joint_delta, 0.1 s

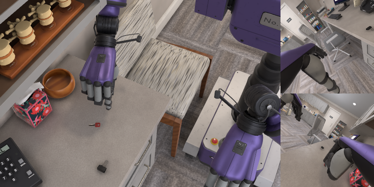R joints 2 130 -28 126 105 17 10, 676 -565 87, 33 17 -93, 89 27 36, 0, tips 37 78 140, 30 84 218, 11 76 130, -18 70 116, -39 68 104. L joints 73 3 -54 102 26 -114 62, 762 -48 106, 0 0 -100, -100 0 0, 168, tips 26 19 216, 37 -182 218, 7 -183 219, -22 -184 213, -49 -181 180. Torso joints 296. Camera 1286 -82 1214, -52 -28 -81, -47 88 0

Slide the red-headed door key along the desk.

R466494516486568555422500t500500500i500500500m500500500r500500500l500500500 L501499501498502499499500
